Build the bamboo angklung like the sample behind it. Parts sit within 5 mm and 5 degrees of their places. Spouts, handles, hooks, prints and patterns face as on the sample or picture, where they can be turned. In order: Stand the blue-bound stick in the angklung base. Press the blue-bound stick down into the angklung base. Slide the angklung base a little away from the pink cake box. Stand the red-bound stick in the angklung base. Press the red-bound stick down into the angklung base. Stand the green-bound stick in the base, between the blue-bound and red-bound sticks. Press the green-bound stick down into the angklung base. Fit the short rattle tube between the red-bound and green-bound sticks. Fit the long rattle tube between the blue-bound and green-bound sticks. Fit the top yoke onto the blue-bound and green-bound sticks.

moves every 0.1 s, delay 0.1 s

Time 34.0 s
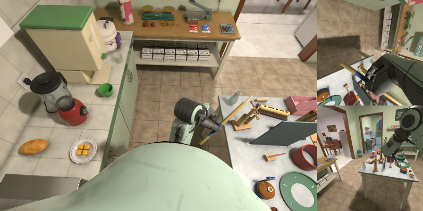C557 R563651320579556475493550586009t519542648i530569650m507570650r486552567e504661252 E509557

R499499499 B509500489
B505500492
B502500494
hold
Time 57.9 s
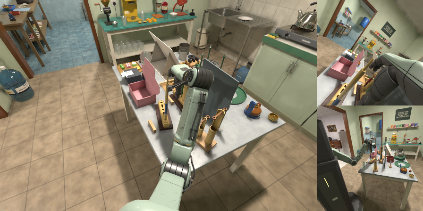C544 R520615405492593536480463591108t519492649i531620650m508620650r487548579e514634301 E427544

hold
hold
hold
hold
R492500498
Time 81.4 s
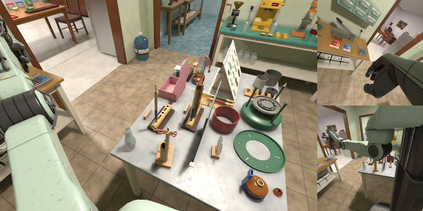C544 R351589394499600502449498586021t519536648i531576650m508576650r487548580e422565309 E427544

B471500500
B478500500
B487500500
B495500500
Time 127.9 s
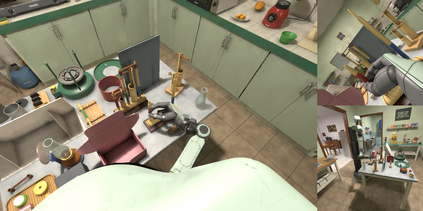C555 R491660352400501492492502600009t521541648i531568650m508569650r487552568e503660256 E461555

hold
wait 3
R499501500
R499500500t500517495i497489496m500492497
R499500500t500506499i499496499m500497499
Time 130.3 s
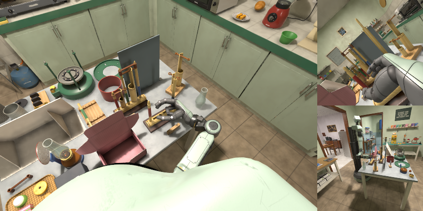C555 R500658353403523492490492599053t519520648i531592650m508593650r487548579e507659260 E461555

R497494499509498485500t500489500i500511500m500510500
R497494499509499485500t500489500i500511500m500510500
R497493499509499485500t500489500i499510500m500511500
R497493499509499485500t500489500i499510500m500511500
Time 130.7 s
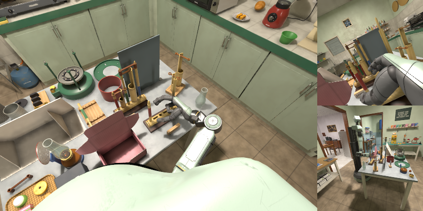C555 R499657352411546495485482597081t519506648i531607650m508606650r487548579e507659260 E461555

R497494498509499485500t500489500i500510500m500511500
R497494499509499485500t500490500i500510500m500510500
R496494500509498485500i500506500m500506500
R496495500509498485500
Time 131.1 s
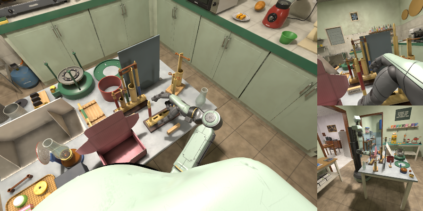C555 R499655352424566501478473594107t519493648i531619650m508619650r487548579e505659259 E461555

R496496501509499485500
R495496503509499485500
R495497505509498485500
R494498507509498485500
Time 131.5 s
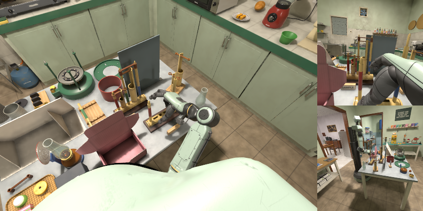C555 R497654354442581510469466589107t519493648i531620650m508619650r487548579e504660259 E461555

R494499508509498486500
R494499509509498486500
R494500511509498485500
R493500512509498485500
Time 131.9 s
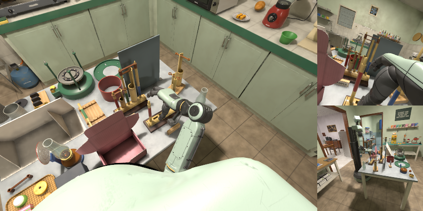C555 R496654359461590520458463583107t519493648i531620650m508619650r487548579e502660259 E461555

R493501512509498486500
R494502512508498488500
R496501509506499491500
R498500506504499494500
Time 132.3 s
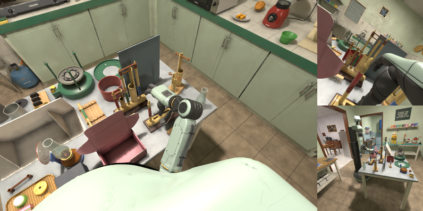C555 R494655364477593530449463577107t519493648i531620650m508619650r487548579e500660259 E461555

hold
hold
hold
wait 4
R494500495
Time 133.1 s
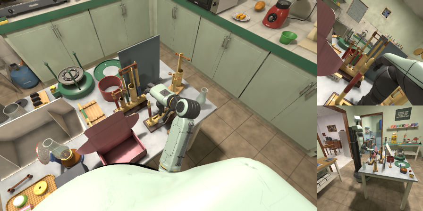C555 R494655365479593531447462576107t519493648i531620650m508619650r487548579e500660260 E461555

R487500490
R480500485
R476501482
R483507487500501500500
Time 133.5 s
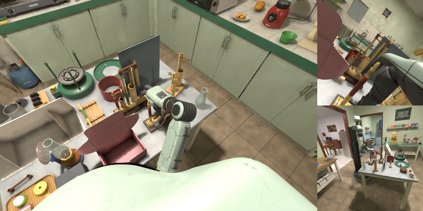C555 R487655360479593531448462576107t519493648i531620650m508619650r487548579e496661253 E461555

R493514494
R499518499
R500518500
R500522500
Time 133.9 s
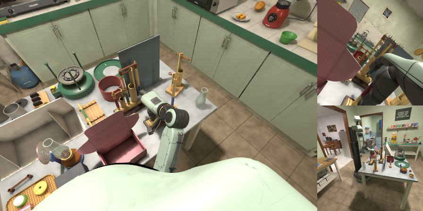C555 R484660357479593531448462577107t519493648i531620650m508619650r487548579e494662248 E461555

R500527501
R500528501
R500526501
R500519500
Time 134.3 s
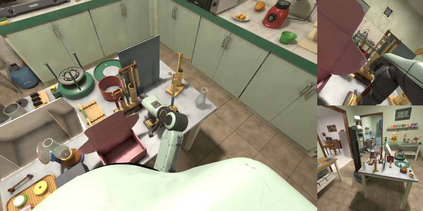C555 R484667358480593531448463577107t519493648i531620650m508619650r487548579e493662245 E461555

R499517500
R499511502
R499506502
R499505501
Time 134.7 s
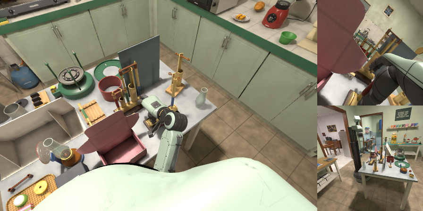C555 R485667358481593530448464577107t519493648i531620650m508619650r487548579e494662246 E461555

hold
R499506500
hold
hold
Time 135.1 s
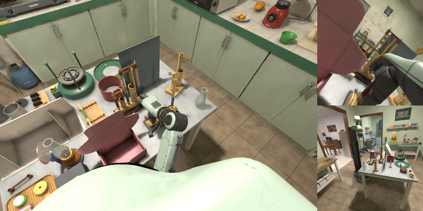C555 R484666358480593531448463577107t519493648i531620650m508619650r487548579e494662246 E461555

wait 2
R500500500
R500494501
R502489503
R507485505
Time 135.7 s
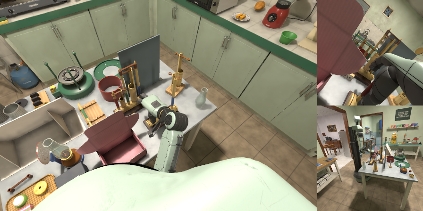C555 R484665357479593531448463577107t519493648i531620650m508619650r487548579e494662247 E461555

R516487510
R522492515
R520495514
R514497510
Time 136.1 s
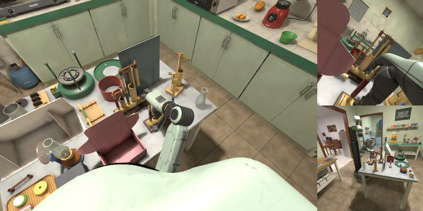C555 R492660362479593531448462577107t519493648i531620650m508619650r487548579e498661255 E461555

R506498504
R502499501
hold
R500501500
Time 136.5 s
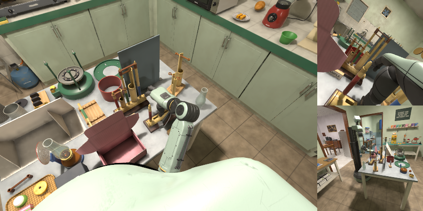C555 R494659364479593531448462577107t519493648i531620650m508619650r487548579e499660257 E461555

hold
hold
hold
hold
hold
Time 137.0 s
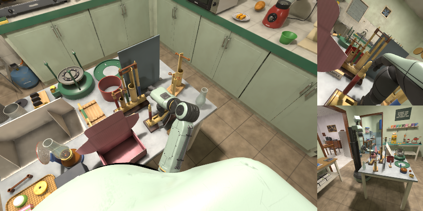C555 R494659364479593531448462577107t519493648i531620650m508619650r487548579e499661257 E461555

R499499499
R499495499e500495500
R500489500e500488500
R500483500e500482501
R500479500e501480502
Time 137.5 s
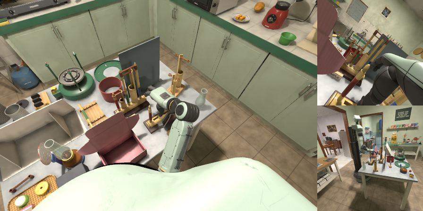C555 R494659364479593531448462577107t519493648i531620650m508619650r487548579e499661257 E461555

R500476500e501480503
R500478500e501480502
R500480500e500480501
R500481500e500480500
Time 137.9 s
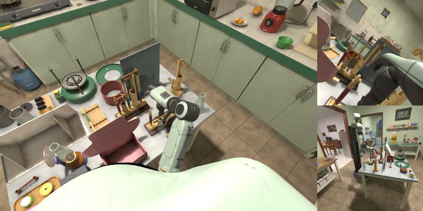C555 R494658364479593531448463577107t519493648i531620650m508619650r487548579e499660257 E461555

R500480500e500480501
R500481500e500480500
R500480500e500480500
R500480499e500480500
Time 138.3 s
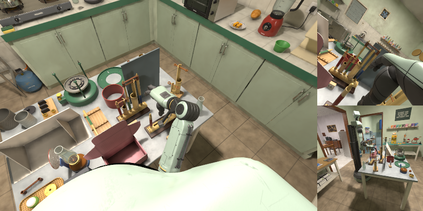C555 R494658364479593531448463577107t519493648i531620650m508619650r487548579e499660257 E461555

R500481499e500480500
R500481500e500480500
R500481500e500480500
R500480500e500480501
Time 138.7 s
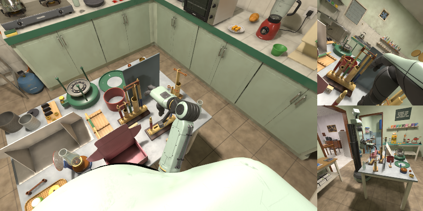C555 R494658364479593531448463577107t519493648i531620650m508619650r487548579e499660257 E461555

R500480500e500480501
R500481500e500480500
R500481500e500480500
R500482500e500480500
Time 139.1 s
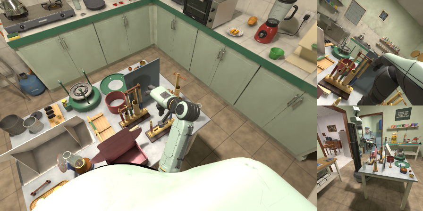C555 R494658364479593531448463577107t519493648i531620650m508619650r487548579e499660257 E461555

R500486500e499480498
R499492500e499486497
hold
hold
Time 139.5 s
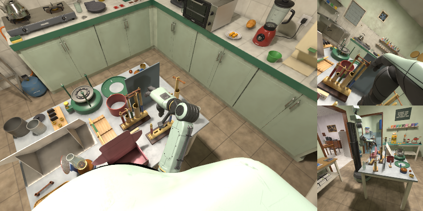C555 R494660364479593531448463577107t519493648i531620650m508619650r487548579e498661256 E461555

hold
hold
hold
R496501499499497499500t500504500i500496500m500497500
R491503498499494498500t500508500i500493500m500494500
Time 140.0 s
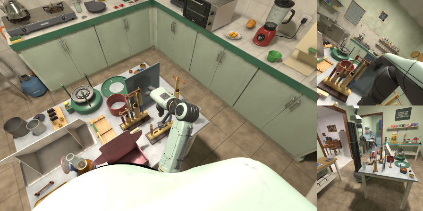C555 R494660364479593531448463577107t519493648i531619650m508619650r487548579e499660257 E461555

R484506497499491496500t500510500i500491500m500491500
R478508497498488494500t500510500i500490500m500490500
R473510496498485494500t500510500i500490500m500490500
R471511495498483494500t500511500i500490500m500489500
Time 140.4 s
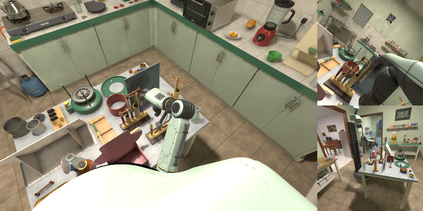C555 R486663363481595525434469568083t519505648i530607650m508608650r487548579e498660260 E461555

R470511495498483493500t500511500i500490500m500489500
R470510495497483493500t500511500i500489500m500489500
R470511495497483493500t500510500i500489500m500489500
R469512495498483493500t500509500i500489500m500489500
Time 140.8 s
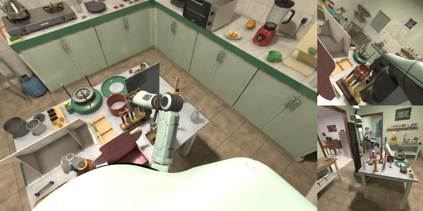C555 R473668360486597518415479549056t519519648i530593650m508594650r487548579e496659266 E461555

R468515495498482494500t500509500i500489500m500490500
R468517495498482494500t500509500i500489500m500490500
R467519494498483495500t500509500i500490500m500490500
R465520494498483495500t500509500i500495500m500495500
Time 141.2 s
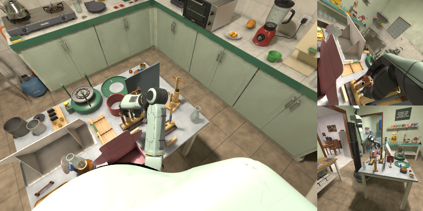C555 R459675357493599512404490525031t519530649i531579650m508581650r487548579e492657271 E461555

R464522494499482495500t500503500i500497500m500495500
R463524494499482495500t500503500
R463526494499482496500i500498499m500498499
R462527493499482496500t501508498i500495499m500496498r500501498
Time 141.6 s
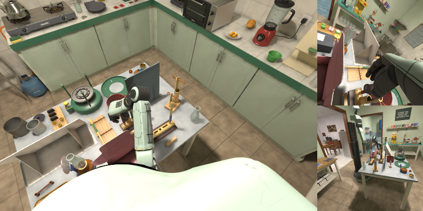C555 R443686355498600508400499498019t519536649i531575650m508574650r487548579e486655276 E461555

R462528493499483496500t500502500i501500500m501500500r500500501
R461530493499483497500t500503499i500499500m500498500r500500501
R461530493499482497500t500498501i500502501m500502501
R461529493499482496500
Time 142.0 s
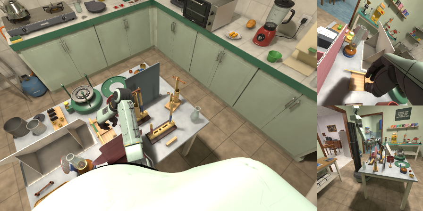C555 R426699351503600506405504471013t520540648i531573649m508573649r487548580e477652282 E461555

R462529494499483497500t500498501
R463529494499483497500
R470529495500486497500
R477529496500489498500
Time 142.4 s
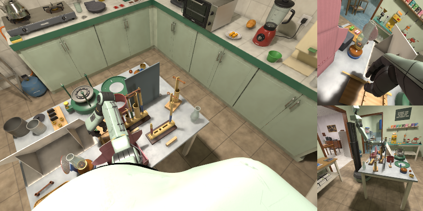C555 R410712348508600505416509446017t520538649i531574650m508574650r487548580e466645290 E461555

R486526498500493500500
R494520500500497501500
R500513501
hold
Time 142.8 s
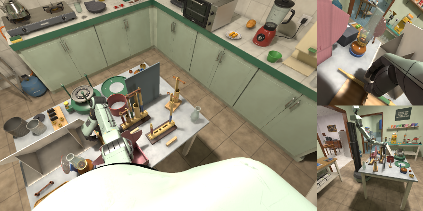C555 R405723348508599506422510439017t520538649i531574650m508574650r487548580e461640295 E461555

R501500500501500500500
hold
hold
hold
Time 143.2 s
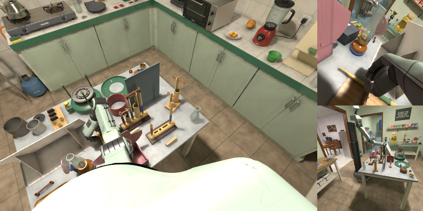C555 R405723348508599506422511439017t520538649i531574650m508574650r487548580e461641295 E461555

hold
hold
R500501500
R500506501
R501510501
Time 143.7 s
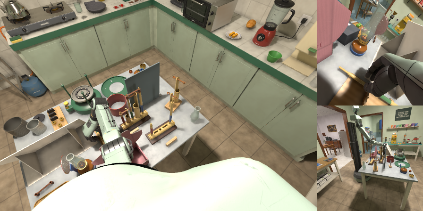C555 R405725348508599507421511439017t520538649i531574650m508574650r487548580e461640295 E461555

R501512501
R501513502
R501512502
R501510500
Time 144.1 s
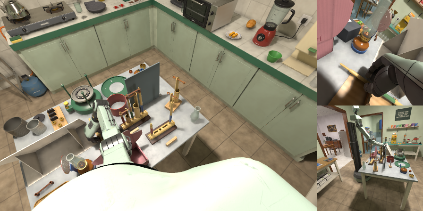C555 R406730349509599506422511439017t520538649i531574650m508574650r487548580e460637298 E461555

R500505500
R501502500
hold
R500500500t500503500i500497500m500498500
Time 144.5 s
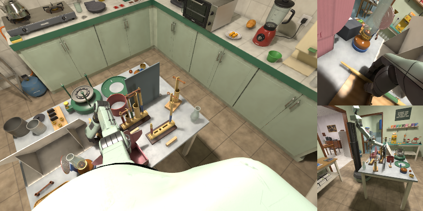C555 R406732349508599506422511439017t520538649i531574650m508574650r487548580e460637299 E461555

Rt500506500i500494500m500495500
Ri500494500m500495500
Rt500505500i500493500m500495500
Rt500500499i500499500m500498500
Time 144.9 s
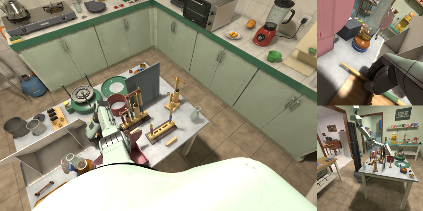C555 R406732349508599506421511439008t520542649i531569651m508570650r487548580e460637299 E461555

Rt501510497i499494498m500496498r500500499
Rt502521493i498491496m499493496r500500496
Rt503527489i497487494m499489494
Rt503526490r500500496
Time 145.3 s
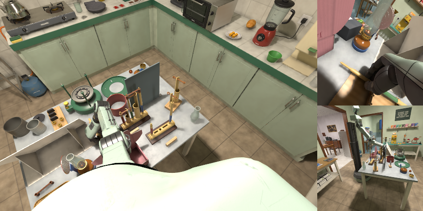C555 R406732349508599506421511439005t520544648i531568650m508569650r487548576e460637299 E461555

Ri497486495m499489495r500500497
R500499500r500500497
R500495500r500501497
R500490500
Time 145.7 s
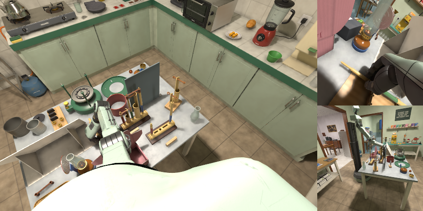C555 R406731349508599506421511439005t519544648i531568651m507569650r487549573e460637298 E461555

R499483499r500501497
R498479499
R499482498r500501497
R499486499
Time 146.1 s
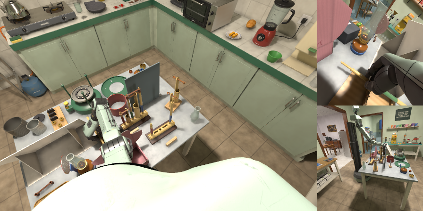C555 R405723348508599507421511439005t519544648i531568651m507569650r487550569e462641295 E461555

hold
R500498500r500501499
hold
hold
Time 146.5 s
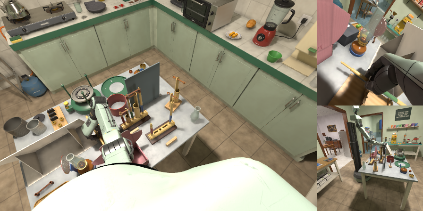C555 R405721348508599506422511439005t519544648i531568651m507569650r487551568e462641294 E461555

hold
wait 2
R504495503500502501500
R510488506500504501500
R518479509501506502500
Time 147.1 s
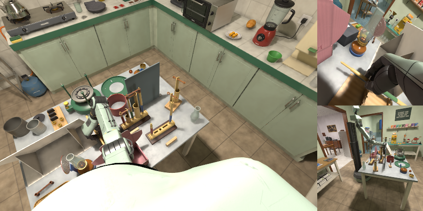C555 R407720349508599506420510441005t519544648i531568651m507569650r487551567e464642293 E461555

R524471514502508504500
R526464519502509506500
R524460523502510508500
R521458526502511510500
